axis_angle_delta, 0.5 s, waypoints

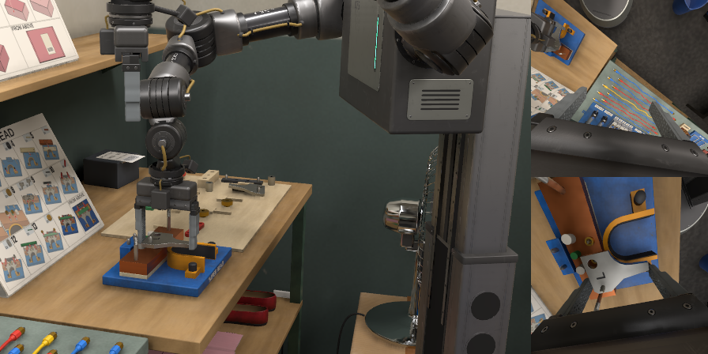R 506 -34 87, 0 0 -100, -92 40 0, 97. L 572 272 421, 0 0 -100, 0 100 0, 110. Base. Camera 580 1498 665, -17 -95 -28, -99 16 3

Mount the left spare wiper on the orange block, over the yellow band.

right position: 0.0 0.0 -1.2; rotation: -0.69 -0.40 -0.61 0.4; gripper: 8.8
left position: 0.0 0.0 0.0
base: 0.0 0.0 0.0
